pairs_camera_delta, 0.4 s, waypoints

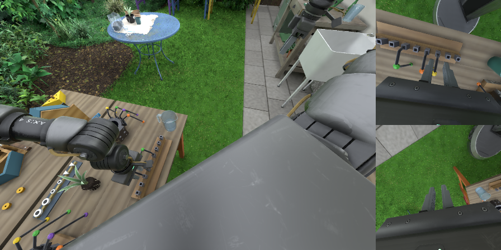R 428 -338 561, -12 48 87, -45 75 -48, 16. L -211 204 530, 4 55 84, -25 82 -52, 24. Base. Camera 717, 0 -54 -84

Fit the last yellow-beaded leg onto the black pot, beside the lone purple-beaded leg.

R: position x=+0 y=+0 z=+0 | L: position x=+0 y=+27 z=+45 rotation rx=-0.1 ry=-0.1 rz=+0.3 | base forward=+0 left=+0 turn_left=+0.0
